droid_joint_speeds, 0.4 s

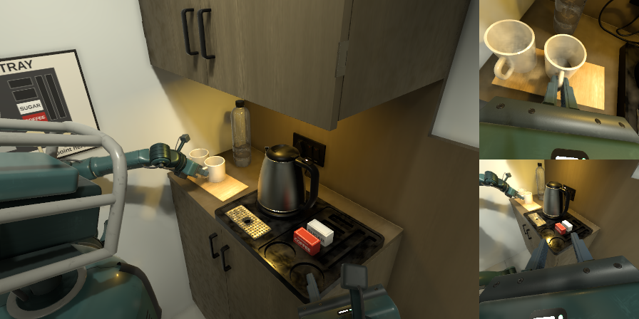R joints 87 89 -56 129 125 -44 -33, 393 -202 239, 55 77 -33, 83 -46 30, 46. L joints 119 93 -113 118 -122 60 46, 485 467 62, 73 18 -66, 23 -97 -1, 9. Torso joints 248. Base. Camera 125 -399 629, 45 75 -49, 84 -53 -5

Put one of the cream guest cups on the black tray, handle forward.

[0.00, 0.00, 0.00, 0.00, 0.00, 0.00, 0.00, 0.58, 0.11, -0.16, 0.23, 0.10, 0.17, 0.36, 0.10, 1.00, 0.000, 0.000, 0.000, 0.000]
